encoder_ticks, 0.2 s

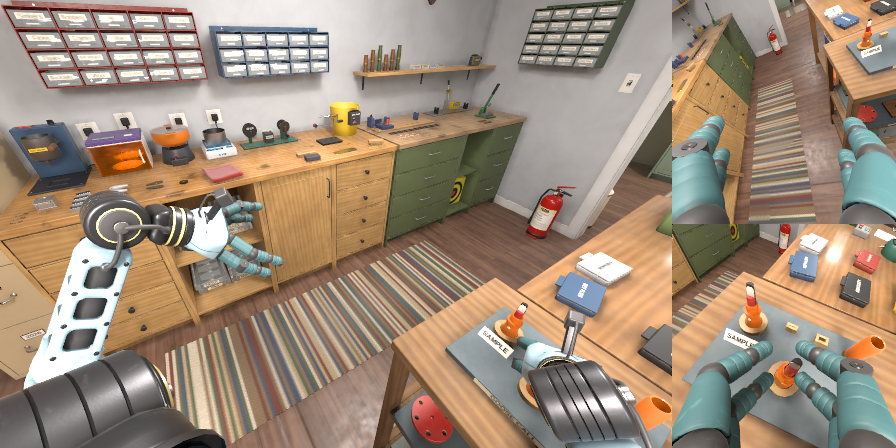R joints 27 15 -42 117 -8 -96 127, 537 -99 991, 74 -11 -66, 0 -99 16, 21, tips 19 -18 131, 19 19 131, -19 19 131, -19 -19 131. L joints -24 35 68 140 -96 87 -126, 368 412 1132, 81 -20 -55, -44 -83 -35, 112, tips 19 66 131, 19 -66 131, -19 -66 131, -19 66 131. Torso joints 728. Base. Camera 123 54 1446, 66 49 -57, 59 -81 0
2357,2218,1571,3380,1954,956,3490,21,19,-18,131,19,19,131,-19,19,131,-19,-19,131,1774,2447,2822,3644,955,3034,617,112,19,66,131,19,-66,131,-19,-66,131,-19,66,131,728,0,0,2048

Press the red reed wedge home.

2362,2260,1583,3408,2049,991,3380,21,19,-18,131,19,19,131,-19,19,132,-19,-19,131,1774,2447,2821,3644,955,3034,617,112,19,66,131,19,-66,131,-19,-66,131,-19,66,131,728,0,0,2048
